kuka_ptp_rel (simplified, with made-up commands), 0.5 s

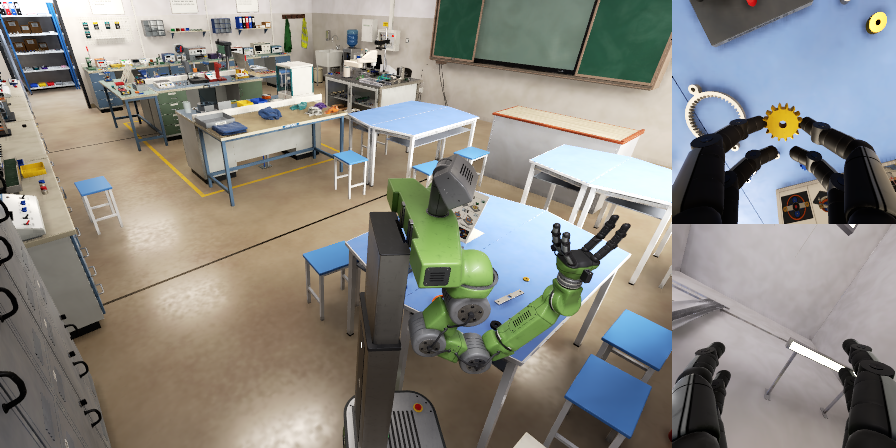R joints 5 -33 83 95 -4 46 -9, 327 -239 763, -8 -8 99, -99 -8 -9, 126, tips 18 -74 147, 18 74 147, -18 74 147, -18 -74 147. L joints 70 48 26 23 139 120 -5, 290 766 132, 0 0 -100, -26 96 0, 38, tips 18 25 146, 18 -29 146, -18 -15 144, -18 15 144. Torso joints 678. Base. Camera -321 -979 1233, 4 86 -51, 100 -4 0

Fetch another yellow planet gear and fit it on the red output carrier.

R: PTP_REL {A1 0.01, A2 -0.11, A3 0.03, A4 0.15, A5 0.02, A6 -0.04, A7 0.01}
L: PTP_REL {A1 0.06, A2 -0.08, A3 0.10, A4 0.03, A5 0.00, A6 0.06, A7 -0.09}
L: GRIP(23.0)
SET_base({forward 91.5, left -27.7, turn_left 6.38})
